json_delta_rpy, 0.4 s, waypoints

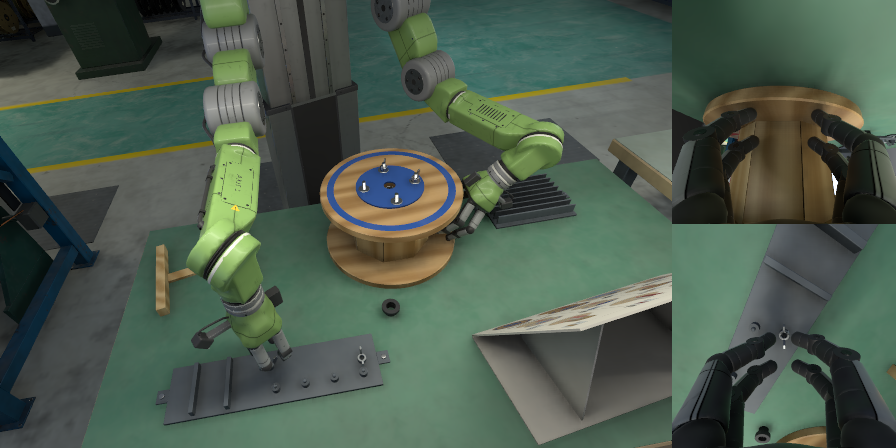R 517 -348 59, 0 0 -100, -98 -22 0, 16, tips 19 -16 146, 18 16 147, -18 16 146, -18 -16 147. L 386 116 44, -27 -64 -72, 92 -38 -1, 60, tips 18 38 147, 18 -38 147, -18 -38 147, -18 38 147. Base. Camera 887 -326 660, -68 25 -68, 42 90 -9

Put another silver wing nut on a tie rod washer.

{"right": {"position": {"x": 3.9, "y": -12.8, "z": -23.8}, "rotation": {"roll": 0.0, "pitch": 0.1, "yaw": 0.0}, "index": {"index_x": 0.0, "index_y": 0.8, "index_z": 0.1}, "middle": {"middle_x": 0.0, "middle_y": 0.8, "middle_z": 0.1}, "ring": {"ring_x": 0.0, "ring_y": -0.6, "ring_z": 0.1}}, "left": {"position": {"x": -1.4, "y": -0.5, "z": -5.7}, "rotation": {"roll": -0.1, "pitch": 0.2, "yaw": -0.2}, "grip": 0.49, "thumb": {"thumb_x": 0.1, "thumb_y": 2.8, "thumb_z": -0.1}, "index": {"index_x": 0.0, "index_y": 0.9, "index_z": -0.1}}, "base": {"forward": 0.1, "left": 0.0, "turn_left": 0.0}}
